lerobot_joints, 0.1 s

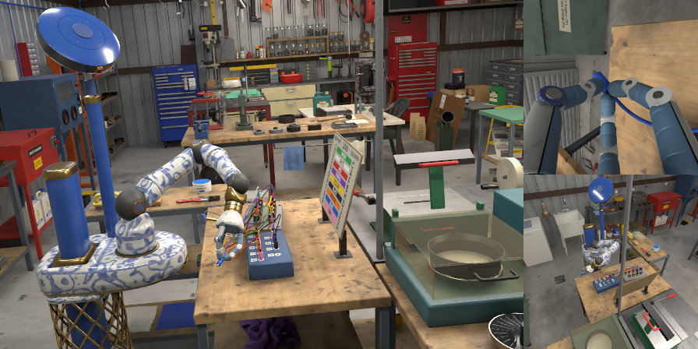R joints 136 -67 92 117 -146 -49 68, 384 -257 1027, -25 -63 -74, 43 61 -67, 7, tips 0 -17 147, 9 1 143, -9 1 143. Torso joints 579. Base. Camera 471 -1662 1685, 3 96 -27, 100 -6 -7
{"j1.pos": 135.9, "j2.pos": -67.2, "j3.pos": 92.2, "j4.pos": 117.3, "j5.pos": -145.5, "j6.pos": -49.4, "j7.pos": 67.8, "grip.pos": 5, "thumb_x.pos": 0.0, "thumb_y.pos": -17.5, "thumb_z.pos": 147.0, "index_x.pos": 8.7, "index_y.pos": 0.6, "index_z.pos": 143.1, "middle_x.pos": -8.6, "middle_y.pos": 0.8, "middle_z.pos": 143.1, "t1.pos": 578.7, "forward.pos": 0.0, "left.pos": 0.0, "turn_left.pos": 0.0}

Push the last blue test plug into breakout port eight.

{"j1.pos": 135.0, "j2.pos": -60.4, "j3.pos": 84.4, "j4.pos": 113.4, "j5.pos": -142.9, "j6.pos": -56.0, "j7.pos": 70.7, "grip.pos": 6, "thumb_x.pos": 0.0, "thumb_y.pos": -16.5, "thumb_z.pos": 146.3, "index_x.pos": -9.3, "index_y.pos": -3.2, "index_z.pos": 132.1, "middle_x.pos": 9.2, "middle_y.pos": -4.0, "middle_z.pos": 131.6, "t1.pos": 578.7, "forward.pos": 0.0, "left.pos": 0.0, "turn_left.pos": 0.0}
